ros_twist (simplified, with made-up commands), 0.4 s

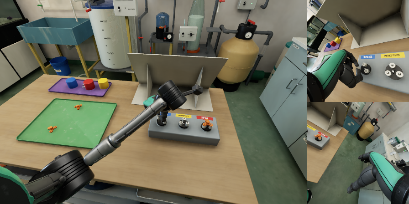R 381 -321 257, -1 0 -100, 100 0 -1, 96, tips 15 -12 123, 21 106 124, 4 106 125, -13 107 122, -28 104 102. L 493 129 91, 0 0 -100, -76 -65 0, 3, tips 18 -33 107, 18 -57 108, 6 -45 63, -10 -43 56, -22 -42 51. Base. Head 17 39. Camera 103 25 531, 71 23 -67, 30 -96 -1

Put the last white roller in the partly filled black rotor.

right_twist: {linear: {x: 0.000, y: 0.000, z: 0.000}, angular: {x: 0.00, y: 0.00, z: 0.00}}
right_gripper: {position: 0.096}
right_thumb: {thumb_x: 0.000, thumb_y: 0.000, thumb_z: 0.000}
right_index: {index_x: 0.000, index_y: 0.000, index_z: 0.000}
right_middle: {middle_x: 0.000, middle_y: 0.000, middle_z: 0.000}
right_ring: {ring_x: 0.000, ring_y: 0.000, ring_z: 0.000}
right_little: {little_x: 0.000, little_y: 0.000, little_z: 0.000}
left_twist: {linear: {x: 0.001, y: -0.001, z: -0.010}, angular: {x: 0.00, y: 0.00, z: 0.00}}
left_gripper: {position: 0.000}
left_thumb: {thumb_x: 0.000, thumb_y: 0.000, thumb_z: 0.000}
left_index: {index_x: 0.000, index_y: 0.000, index_z: 0.000}
left_middle: {middle_x: 0.000, middle_y: 0.000, middle_z: 0.000}
left_ring: {ring_x: 0.000, ring_y: 0.000, ring_z: 0.000}
left_little: {little_x: 0.000, little_y: 0.000, little_z: 0.000}
cmd_vel: {linear: {x: 0.000, y: 0.000}, angular: {z: 0.000}}
head: {pan: 0.00, tilt: 0.00}
